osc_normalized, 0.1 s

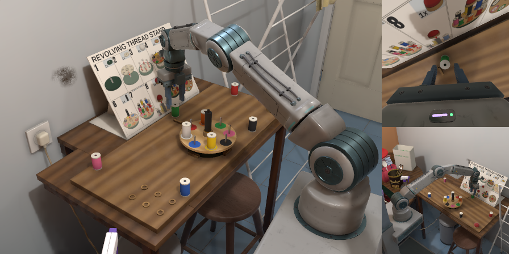R 677 -302 866, -1 -1 -100, -43 -90 1, 42. Camera -14 781 1580, 42 -73 -54, -86 -50 0

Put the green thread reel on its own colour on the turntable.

[0.002, 0.002, -0.004, 0.002, 0.004, 0.000, 0.23]
